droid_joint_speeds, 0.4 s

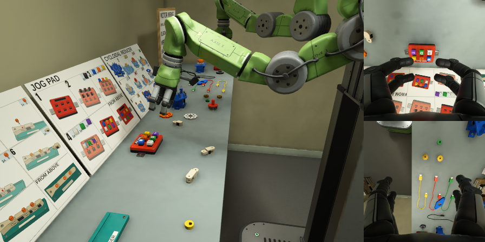R joints 47 -13 89 36 121 147 67, 376 -513 206, 0 0 -100, 99 12 0, 126, tips 18 -74 147, 18 74 147, -18 74 147, -18 -74 147. L joints -11 -17 63 69 41 -124 -36, 527 121 144, 26 0 -97, -1 100 0, 39, tips 18 28 131, 18 -28 131, -18 -27 131, -18 28 131. Torso joints 779. Base. Camera 300 885 445, 19 -90 -40, -98 -20 -1

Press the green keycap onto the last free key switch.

done
